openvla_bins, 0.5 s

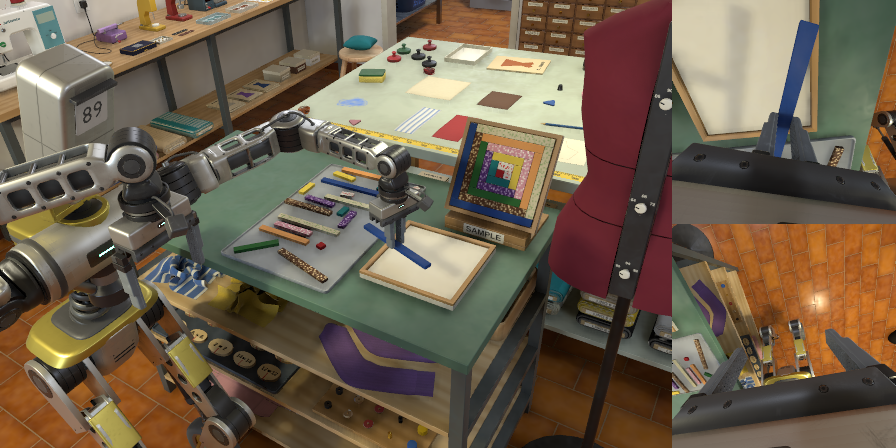R -254 81 913, 8 82 56, -56 50 -66, 110. L 139 38 1407, 8 82 56, -80 39 -45, 18. Base. Camera 927, -8 -82 -56

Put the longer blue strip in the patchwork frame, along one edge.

128 128 128 128 128 128 255 151 144 98 122 80 96 0 128 128 128
